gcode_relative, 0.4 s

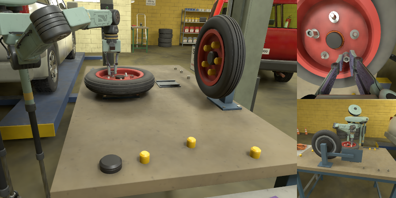R 573 149 101, 0 0 -100, -94 -34 0, 16. Base. Camera 885 -872 357, -12 93 -35, 99 14 3

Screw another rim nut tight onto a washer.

G91 G1 X-0.1 Y-0.4 Z0.0 A0.0 B0.0 C-0.2 S31.4
